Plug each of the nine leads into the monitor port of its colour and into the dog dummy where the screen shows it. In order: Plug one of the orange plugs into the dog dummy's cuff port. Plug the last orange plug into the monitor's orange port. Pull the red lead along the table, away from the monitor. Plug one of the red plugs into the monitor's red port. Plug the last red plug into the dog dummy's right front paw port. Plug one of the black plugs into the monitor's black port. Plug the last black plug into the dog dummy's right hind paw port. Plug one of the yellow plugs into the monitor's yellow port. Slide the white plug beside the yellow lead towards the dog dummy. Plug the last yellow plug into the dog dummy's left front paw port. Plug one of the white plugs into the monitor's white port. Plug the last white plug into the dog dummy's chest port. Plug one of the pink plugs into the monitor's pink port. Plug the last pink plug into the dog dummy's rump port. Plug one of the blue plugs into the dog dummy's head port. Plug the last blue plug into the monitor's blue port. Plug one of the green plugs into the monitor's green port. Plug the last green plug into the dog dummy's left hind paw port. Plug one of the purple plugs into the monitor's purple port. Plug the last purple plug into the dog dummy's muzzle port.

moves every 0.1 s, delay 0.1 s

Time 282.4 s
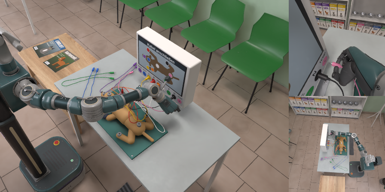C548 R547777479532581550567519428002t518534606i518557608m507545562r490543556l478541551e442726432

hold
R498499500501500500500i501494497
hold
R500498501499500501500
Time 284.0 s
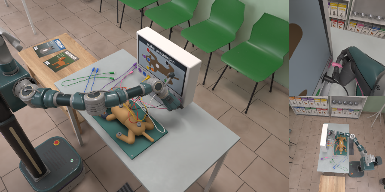C548 R550775482528583547566519428002t518534606i520558608m507545562r490543556l478541551e444725440

Rt502512493i502487492
R498498504t502513493i502486492
hold
hold
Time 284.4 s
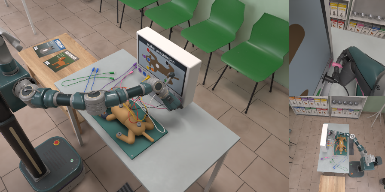C548 R550775483528583547566519428002t518535605i519558608m507545562r490543556l478541551e444725441

R499497505t503519488i503480486m500500501
R499497506t504524484i503476480
R500497508t505525483i504474479
R501497510
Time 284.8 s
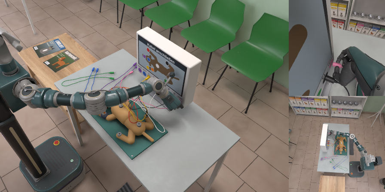C548 R551775483528583547566519427001t516535605i519558608m507545563r490543556l478541551e445725441

R503497511m500500499
R504497512
hold
hold
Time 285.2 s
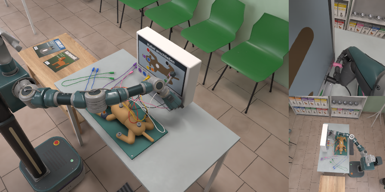C548 R552775484528584547566519427001t515536605i518558608m507545562r490543556l478541551e445726444

R500497508
hold
hold
R499498505t505521487i505477484
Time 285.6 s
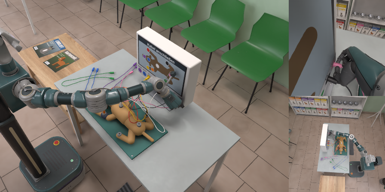C548 R552775484528584547566519427001t515536605i518558608m507545562r490543556l478541551e445726445

R497499501t505519489i505479486
R496500499t504517490i504480487
R496500499t504515492i504483490
Rt501507497i501492496
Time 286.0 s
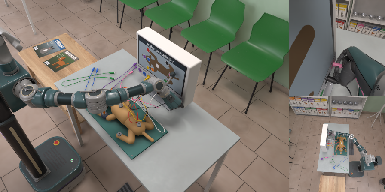C548 R552775484528583548567519428001t516535605i518558608m507545562r490543556l478541551e445726443

R498499502t499500500i500500501
Rt499499500i500501500
Rt500499500i500502500
Rt500498499i500502499
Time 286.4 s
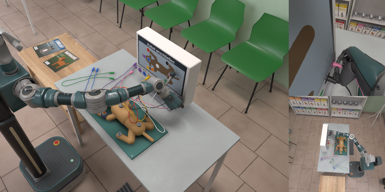C548 R552775484528583548567519428004t515534606i518560609m507545562r490543556l478541551e445726443

Rt500496501i500503500
Rt501495500i499505499m500499505r500498504l500500503
Rt502495501i500503500m500498507r500499503l500499503
R496496499t502495501m500499508r500498507l501498506
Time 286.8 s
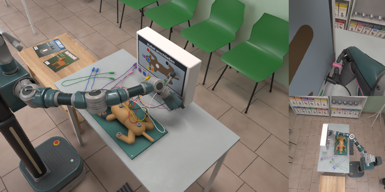C548 R552775484528583548567519428009t517531605i518564608m507544567r490542559l478541553e445726443

R492486494500500500500m500500506r500499504l500499503
R486474488m500500505r500500504
R477464483499500500500t500502500r500500502l500500502
R470460484t499500500i499502500r500500502
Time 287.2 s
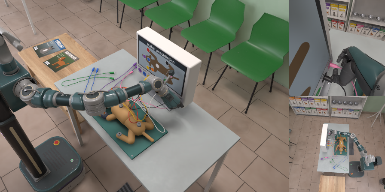C548 R547767480528584547567519428012t518527607i518564608m507544574r490541563l478540556e442723434

R463463495498500499500r500500502
R459470508498499499500t500499500r500500502l501500502e489493476
R457479523498499499500r500499501
R458486533498499500500r500499501
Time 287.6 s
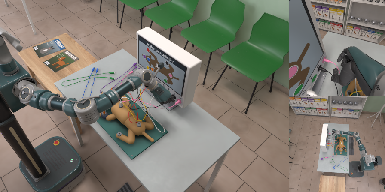C548 R534755480529584546567516428013t517527607i517566608m507544574r490541566l479540559e438720424

R459492539498500500500
R461494541498499500500
R461496541498499500500l500499500
R462497542498499499500e504488516
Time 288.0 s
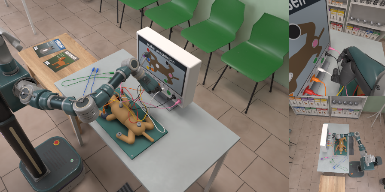C548 R515751498529585543568513428013t517527607i517566608m507544574r490540566l479539559e438717426

R463498542498499499500e505486521
R463498543498499499500e505486524
R464499543498500500500e506488529
R464500543498500500500e505487532
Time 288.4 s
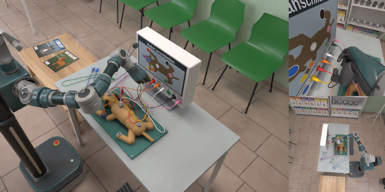C548 R501751515531586541569510428013t517527607i517566608m507544574r490540566l479539559e440711436

R465502543498499500500e504487535
R466504543498499499500e503488537
R466506544
R467508544499499499500
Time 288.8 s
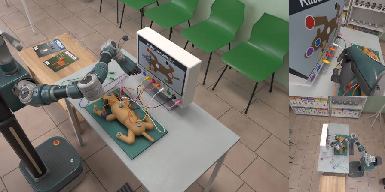C548 R488752531531587539569508428013t517527607i517566608m507544574r490540566l479539559e441707447

R469511544498499499500
R472516544
R475522543498500499500
R479528541498499499500
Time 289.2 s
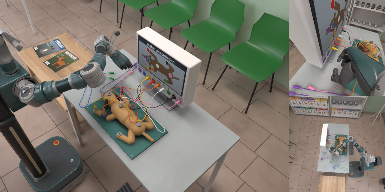C548 R475760551532587537570505428013t517527607i517566608m507544574r490540566l479539559e441706471

R486536536
R494542531499499499500e496518538
R499547526498499499500
R501546523
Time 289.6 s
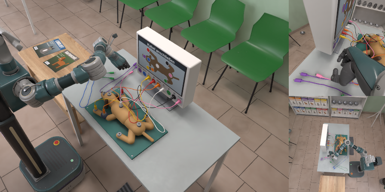C548 R472777565532588535570502429013t517527607i517566608m507544574r490540566l479539559e439713487

R502543518499500499500
R502537514499500499500
R500529510499499499500
R499520506
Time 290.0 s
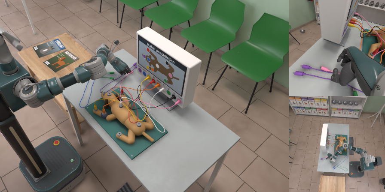C548 R473793572533589533571500429013t517527607i517566608m507544574r490540566l479539559e437723496

R499510502
hold
hold
hold
hold
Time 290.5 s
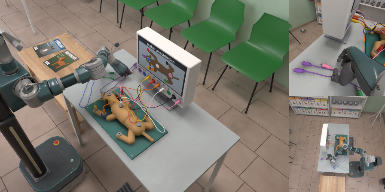C548 R473796572533588533571500430013t517527607i517566608m507544574r490540566l479539559e437724497

hold
R500498500
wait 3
R498499500
R497499502 B500500498
R496499505500499500500 B500501495
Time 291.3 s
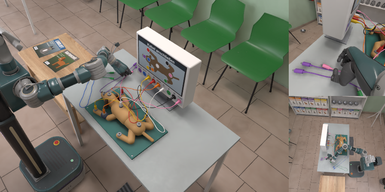C548 R473795572533588533571500430013t517527607i517566608m507544574r490540566l479539559e437724497

R495500508500498500500 B500502491
R493500510500497500500 B500503488
R491499513500497500500 B500504485
R490499515500497500500 B500504483
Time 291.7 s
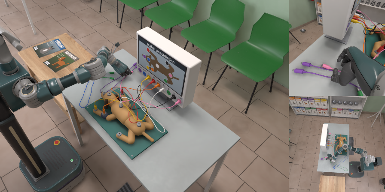C548 R474796572533588533571500430013t517527607i517566608m507544574r490540566l479539559e436725497

R489499517500496499500 B500505481
R488500518500495499500 B499505479
R488500519500495500500 B499506478
R488499520500496500500 B500506477
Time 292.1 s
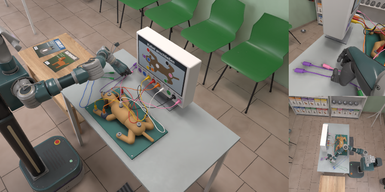C548 R473796572533588533571500430013t517527607i517566608m507544574r490540566l479539559e433725497

R488499521500496500500 B500506477
R487500521500495500500 B500505476
R487499520500495500500 B500505477
R488498518501495500500 B500505477
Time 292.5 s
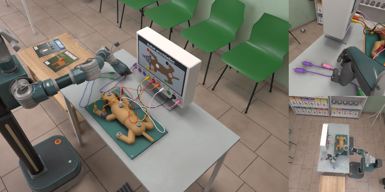C548 R473796572533589533571500430013t517527607i517566608m507544574r490540566l479539559e429726497

R489499518501496500500 B500505479
R490500517500496500500 B500505481
R491499515500497500500 B500505484
R492500512500497500500 B500504486
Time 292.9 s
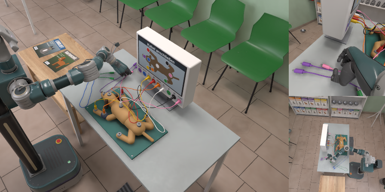C548 R473795572533588533571500430013t517527607i517566608m507544574r490540566l479539559e427727497

R493499509 B500503489
R495499506500498499500 B500502492
R497499504 B500501495
hold
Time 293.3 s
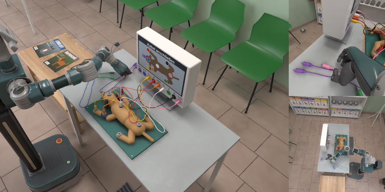C548 R473795572533588533571500430013t517527607i517566608m507544574r490540566l479539559e426727497

hold
hold
R503503506
R508506511
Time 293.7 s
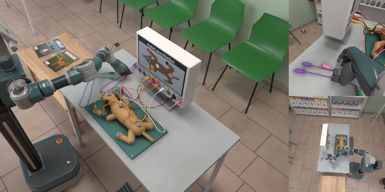C548 R474795572533588533571500430013t517527607i517566608m507544574r490540566l479539559e426728497

R511512516500501500500
R512514515
R507516510
R502515503
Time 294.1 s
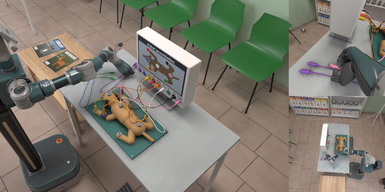C548 R479802578533588533570500429013t517527607i517566608m507544574r490540566l479539559e421735505

R499512500
R498509500
hold
hold
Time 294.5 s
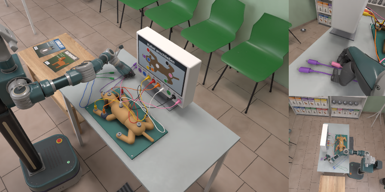C548 R479805579534588533570500429012t518528606i517566608m507544574r490540566l479539559e421738506

R499502500t500503500i501497500
Rt500505500i501495500
hold
Ri500495500
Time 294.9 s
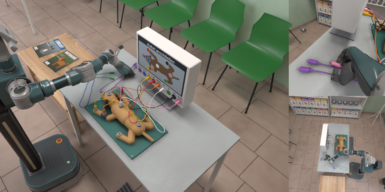C548 R479805579534588533570500429008t518530606i518563608m507544574r490540566l479539559e420738506

Ri500495500
Rt499502500i500495500
Rt499503500i500499500
Rt499501499i500498499
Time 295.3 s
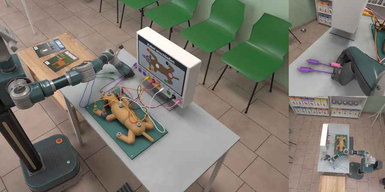C548 R479805579534588533570500429004t518532606i518558608m507544574r490540566l479539559e420738506

Rt500507497i501492496m500500498r500500498l500501498
Rt501513494i503487493m500500497r500500497l501500497
Rt501515493i503486492m500500497l501501497
Rm500500497r500500497l501501497
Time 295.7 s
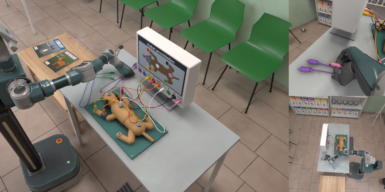C548 R479805579534588533570500429002t518533606i522556607m507544572r490540564l479539557e420738506

Rt501515492i499487492m500500497r500500497
Rm500500497r500500497l500500498
Rm500500497r500500497l500500498
hold
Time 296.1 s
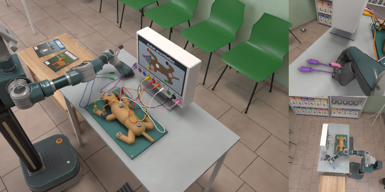C548 R479805579534588533570500429001t518534606i519556607m507544568r490540561l479540554e420738506

R499497499m500500497r500501497l500501498
R498491498
R496481497t501514493i502487493m500500497l500501498
R493474494t501509496i502491496m500501498r500501498
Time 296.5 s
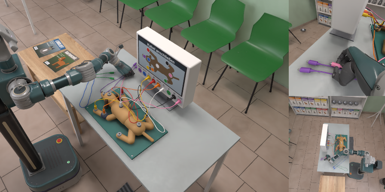C548 R479803578533588533570500429001t518534606i519556607m507544565r490541558l479541552e421737505

R489473491t501507497i501493497l500501499
R486477488m500501499r499501499
R489485492r499502499
hold
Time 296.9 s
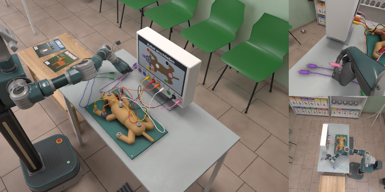C548 R474793574534588533570500429002t517534607i520557608m507545563r490542556l478542551e424727499

hold
hold
hold
hold
R497487495
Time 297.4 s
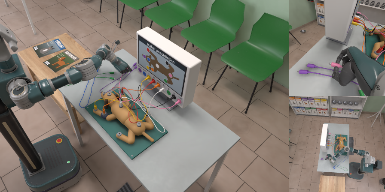C548 R474793574533588533570500429002t517534607i520557608m507545563r490543556l478542551e424727499

R495473489501500500500
R495458483503500499500t501508496i500492496
R495452478504500499500
R496448475504500499500
